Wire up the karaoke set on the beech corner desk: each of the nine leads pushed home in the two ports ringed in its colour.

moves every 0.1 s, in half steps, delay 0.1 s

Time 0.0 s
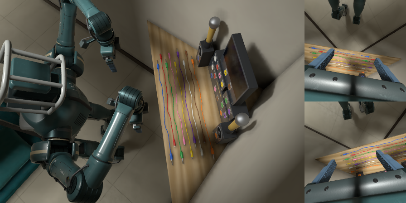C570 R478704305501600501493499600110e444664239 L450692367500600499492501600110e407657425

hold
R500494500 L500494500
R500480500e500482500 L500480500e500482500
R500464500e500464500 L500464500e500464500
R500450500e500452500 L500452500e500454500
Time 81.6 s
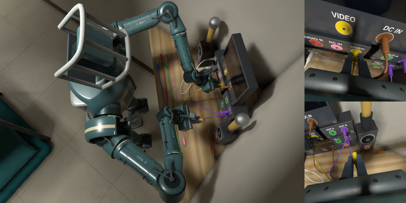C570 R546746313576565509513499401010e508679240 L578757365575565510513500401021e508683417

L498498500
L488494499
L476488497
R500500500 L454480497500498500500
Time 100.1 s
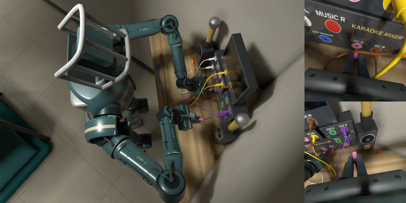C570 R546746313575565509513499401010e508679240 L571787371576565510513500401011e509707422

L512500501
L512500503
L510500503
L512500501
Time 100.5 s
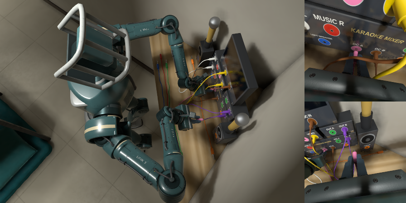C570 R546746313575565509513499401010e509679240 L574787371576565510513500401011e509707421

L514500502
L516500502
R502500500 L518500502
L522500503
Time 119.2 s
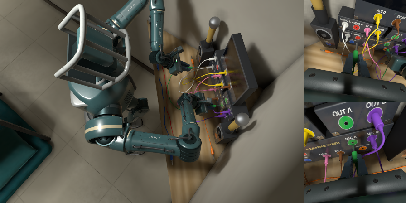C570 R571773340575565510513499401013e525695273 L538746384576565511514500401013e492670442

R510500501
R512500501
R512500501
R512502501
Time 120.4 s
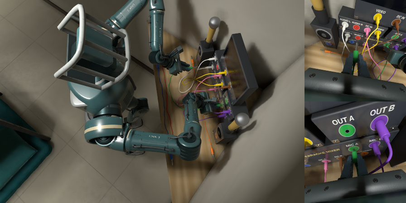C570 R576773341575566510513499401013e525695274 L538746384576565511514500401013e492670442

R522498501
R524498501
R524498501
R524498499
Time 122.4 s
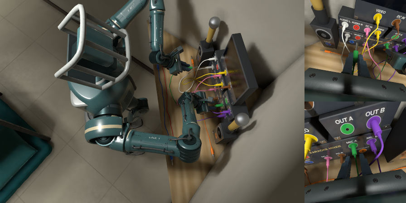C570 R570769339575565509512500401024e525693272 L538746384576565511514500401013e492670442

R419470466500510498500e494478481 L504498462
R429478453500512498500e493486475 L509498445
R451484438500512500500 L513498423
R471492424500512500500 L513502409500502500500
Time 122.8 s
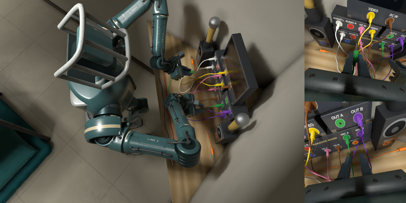C570 R554763332576564504505500400024e524688268 L539745375576565511514500401013e497670435

R491496408500512498500e475506423 L512498399
R500504399500512498500e464526399 L512500397
R500512395500512500500e451548389 L515502403
R496518399500512500500e441558390 L521506412
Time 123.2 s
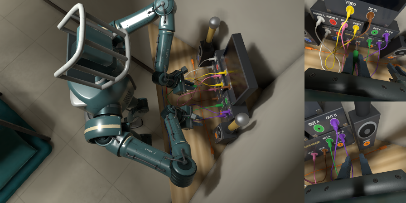C570 R552763312577564497496501400024e518690252 L542746354576565510513500401013e505671416

R493520409500512498500e440548408 L532510431
R490522418498510498500e442542425 L544518451
R491520439498508498500e452530448 L555526474e508516483
R495514457500506500500 L564530487e510528487
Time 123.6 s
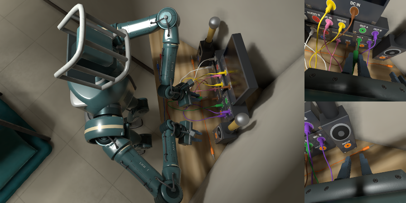C570 R550767294577563491488500401024e506700232 L549748341576565510513500401013e509676402

R497508477 L569532496
R499504490 L568534500
R500500498 L560528501
L550524502
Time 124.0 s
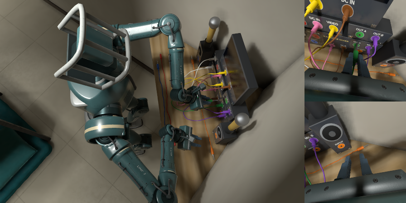C570 R549769289577563490487500401024e501702227 L564755341576565510513500401013e511682400

L536518502
L524512501
hold
hold
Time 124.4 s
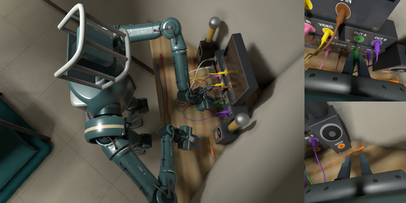C570 R549769289577563490487500401024e501702228 L570758341576565510513500401013e512686399

hold
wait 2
L502498500
L506498499
L508496499
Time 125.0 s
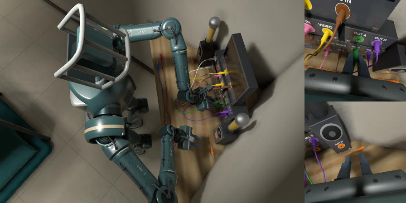C570 R549769289577563490487500401024e501702228 L571758341576564510513500401013e512686399

L508498497
L508496499
L510498499
L510500501
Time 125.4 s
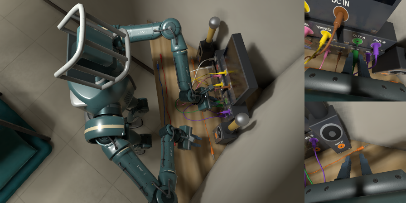C570 R549769289577563490487500401024e501702228 L572758341576564510513500401013e512686398

L510502501
L512500501
L512500501
L512500501
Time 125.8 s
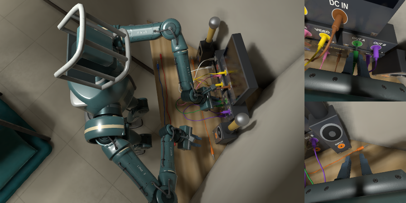C570 R549769289577563490487500401024e501702228 L575758341576564510513500401013e512687398

L512500501
L512500501
L510500501
L514500502
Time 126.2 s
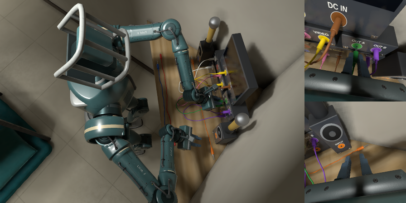C570 R549768289577563490487500401024e501702228 L577758341576565510513500401013e512688398

L518500502
L520500502
L516500500
L518500502
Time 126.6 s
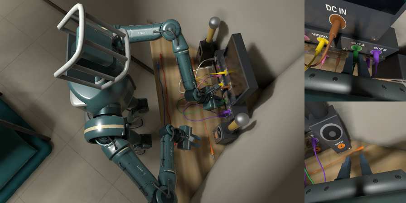C570 R549768289577563490487500401024e501702228 L578758341575565510513500401013e512688398

L522500503
L526500503
L530500506
L504504500500500500500
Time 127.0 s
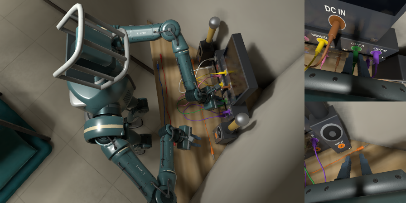C570 R549768289577563490487500401024e501702228 L579757341575566510513500401013e512688398

L504502498500500498500
hold
hold
hold
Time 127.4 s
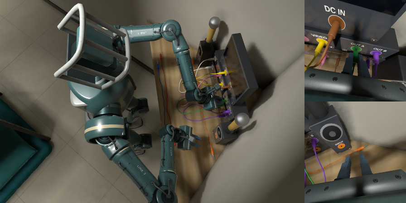C570 R549768289577563490487500401024e501702228 L579758341575565511514501401013e512688398

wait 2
L508502499500502498500
L514500500
L518500502
L524500503
L528500503
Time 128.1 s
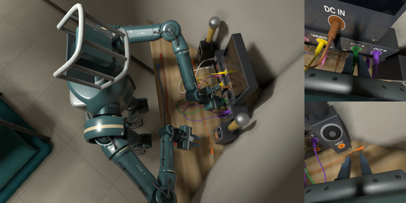C570 R549768289577563490487500401024e501702228 L579758341575565511513501401013e512689397

L528500503
L528500505
L530500506
L530500506
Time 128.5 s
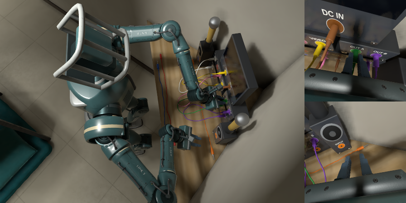C570 R549768289577563490487500401024e501702228 L581758342575565511513501401013e512689397

L536500506498500496500
hold
hold
hold
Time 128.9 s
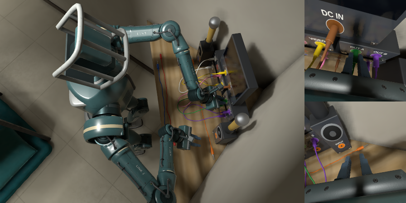C570 R549768289577563490487500401024e501702228 L581758342574566510513501401014e512690397

L520500502
L506500499501500494510
L504500498
hold
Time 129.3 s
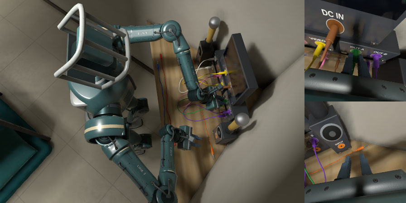C570 R550769289577563490487500401024e501702228 L582757342575565511514501401019e512689397

hold
L496498500
L488494499
L476488499
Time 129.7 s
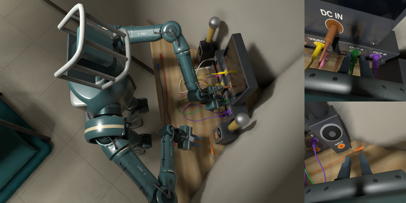C570 R549769289577563490487500401024e501702227 L581757341576564511513501401024e512690397

L456480499500496500500
L436476500500490500500e494468499
L415472502500480500500e493466491
L404474509500472500500e494472485
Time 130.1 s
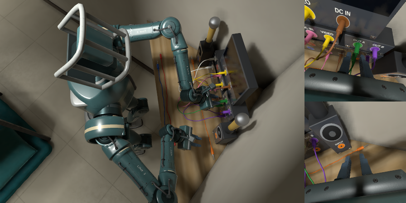C570 R549769289577563490487500401024e501702228 L571753341575564514518500402024e511685398

L401480520500466500500e494478481
L407490535502462500500e496486485
L417502551502460500500
R498500502500502500500 L428512566502460500500
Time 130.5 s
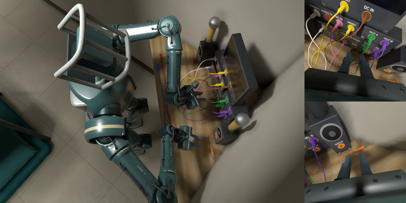C570 R549769289577563490487500401024e501702228 L551750346570564532541500409024e510680396

R492500503500510500500 L440522582502460500500
R483500506500516500500 L447528592502460500500
R475500507500524500500 L448532597500460500500e499496528
R467500510500530500500 L448530597500458500500e497492528
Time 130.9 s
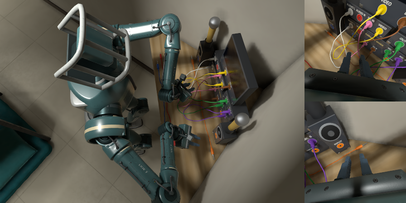C570 R547769290576563484479500402024e504703230 L539754363559564550565501424024e511683400

R462500512500536500500 L448528597502458498500e500504538
R460500513500538500500 L448532597502460500500e501520546
R460500513498540500500 L451532595500460500500
R458502513500540502500e536526569 L449530593500460500500
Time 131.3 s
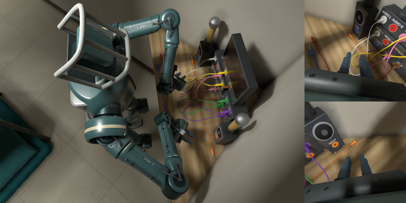C570 R539769293569563465455501411024e512708241 L528761383542563565584500445024e510683408

R456502513500538502500e543488578 L449530593502460500500
R458500513500538500500e545456592 L447530590502462500500
R458498513498540500500e539452593 L445526590500462500500
R456498513500540500497e526464584 L445524590500460500500
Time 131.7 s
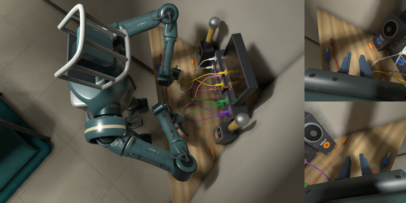C570 R530769296557564448432501427024e521707257 L517767402523563574596500471024e509688420

R456504513500540500500e518482567 L443522586500462500500
R460510511500540500500e511496558 L444524580500464500500
R467522510500540502500e508500549 L448534566500468500500
R473528511502540502500e507492547 L456546551502472500500
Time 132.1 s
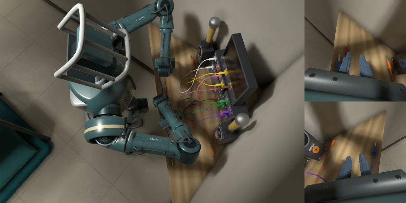C570 R521770298540564434414501449021e525702272 L505772420502563578600500497024e503691435

R479540508500540500500e505496545 L468554534502480500500e496524516
R485548506500538500500e503500543 L480552520500486500500e497536510
R489548507500534500500e501516528 L489540509500492500500e497532506
R491542507502528500500e499530512 L494526503e502524502
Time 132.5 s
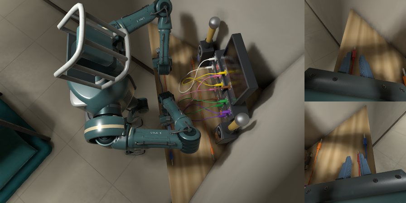C570 R517779300519564426403500475021e526702281 L499783427492562578599500511024e501697440

R493530505502520500500e500522502 L500510500e504508498
R496518502502514500500e498518500 Le502500500
R498508502e500506500
Re500500502
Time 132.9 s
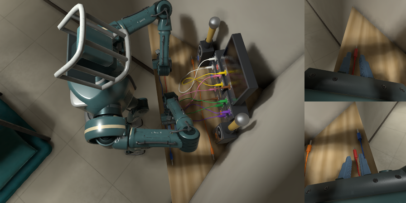C570 R516784301509565424401500489021e526707283 L499785427491562578599500511024e501701440

hold
hold
R501506492 L499506508
R502512484 L500512516498498500500
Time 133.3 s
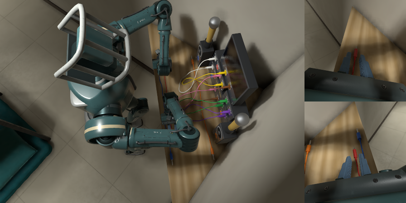C570 R516785301509565424401500489021e526707283 L499785427491562578599500511024e501701440

R505518474498498502500 L501520524
R506524470 L501524528496498500500
R505526472 L501526528496498500500e481512528
R504524480500498500500 L501524522e481524524
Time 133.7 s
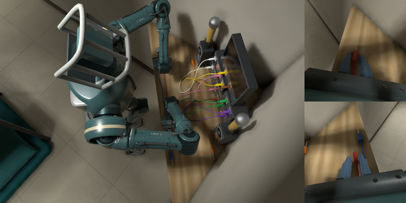C570 R517789296509564424401499488021e526708280 L499789432490564576599500513024e499702443

R501520488 L501522512e488522515
R501518494 L499518506e496518504
R500514498 L500514502
R500510500 L500510500
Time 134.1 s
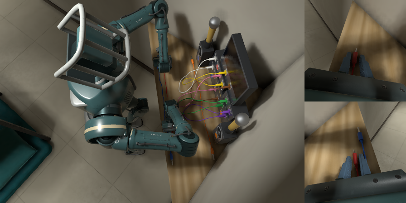C570 R518793293510564424401500487021e525710279 L499794435490564576599500513024e496706446

L500504500
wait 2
R500504500502500500479 L500504500498500502477
hold
L500502500
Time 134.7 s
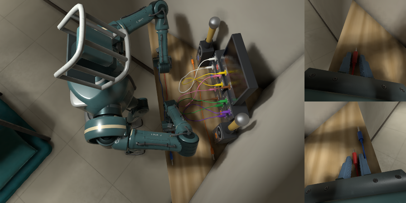C570 R518794293510564424401500487020e525711279 L499794435490564576599500513024e496706446

R496502500500500502500
hold
hold
hold
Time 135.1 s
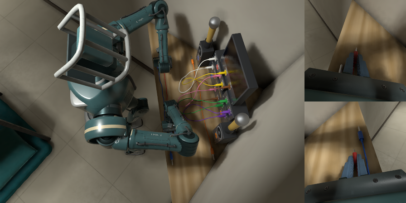C570 R518794294510564424401500487011e525711279 L499794435490564576599500513011e496706446

hold
hold
L498502500500498500500
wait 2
R498496500500496502500 L498492500500504502500
R498486500500492502500 L500480498500508502500
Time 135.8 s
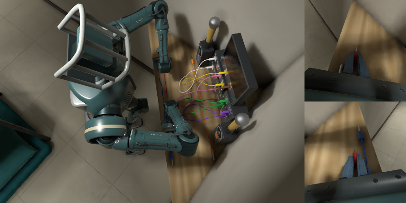C570 R518794294510564424401500487011e525711279 L499794435490564576599500514011e496706446

R502470502500484500500 L509464495500516500500
R505460505500478500500 L518454488500522500500
R511454513500470500500 L531450479500528500500
R516454520500466500500 L542450473500532500500
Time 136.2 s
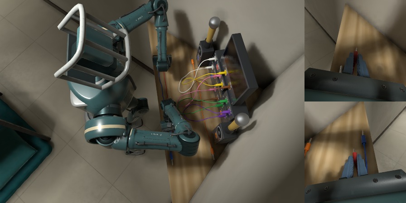C570 R518787294519564426403499474011e526707279 L502786433499564576600500501011e496702447

R519456528500464500500 L550454468500536500500
R522460533500464500500 L555460462500538500500
R524464535500462502500 L557464460500538500500
R526464537500462502500 L557464460500536500500e513460471
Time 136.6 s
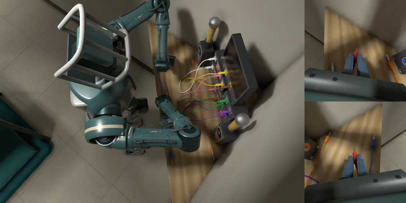C570 R522778300538564433414499450011e526699282 L512777426519565574597501475011e498694443

R526464537502462500500 L555464458500536500500
R526464537502464500500 L556466456500538498500
R524466535500464500500 L550470452500538498500
R526466537500462500500 L547472447500538500500
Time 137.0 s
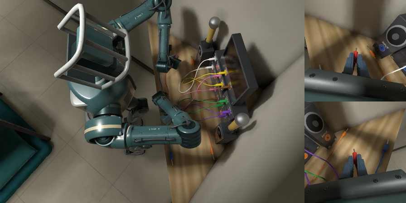C570 R528771308554565446430499428011e526691285 L524770417538564567587500450011e501686438

R526464537500462500500 L541476440500538500500
R526464537502464500500 L538478436498538500500
R524464537502464500500 L532482433498536500500
R524466537500462500500e487454490 L530484431500536500500e508494481
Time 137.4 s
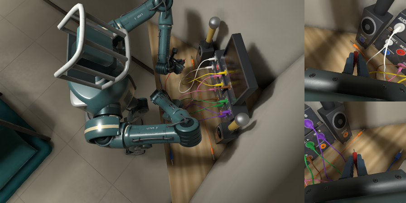C570 R533763316566565463452499412011e524682285 L532765404554564554570500429011e502682433

R524466537500462500500e485454488 L532488431500538500500e507506489
R522464539500462502500 L536492438500536500500e505504493
R522464539502464502500 L542498449500534500500e503502494
R522464539502464500500 L551508460500532500500e501514506
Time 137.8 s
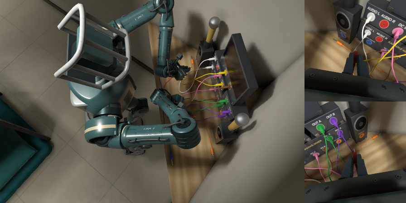C570 R538756324574565482478499403011e521673282 L539763391566564538550501413011e504681430

R522466537500464500500 L559520475498530500500e497536526
R520468535500466500500 L566530488498528500500e491550539
R517474530500470500500 L571536496498526500500e490552537
R513478524502476500500 L571536498500524500500e490552533
